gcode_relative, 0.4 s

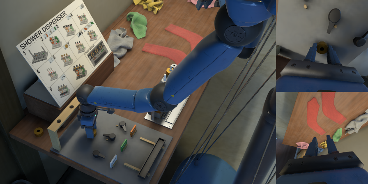R 347 -436 1121, 33 -27 -90, 64 77 0, 32. L 545 264 828, 0 0 -100, -33 94 0, 37. Base. Camera -10 925 1910, 32 -63 -71, -89 -46 1

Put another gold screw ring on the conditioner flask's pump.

T2 G91 G1 X-8.6 Y-14.6 Z74.1 A-0.2 B0.2 C7.8 S0.7
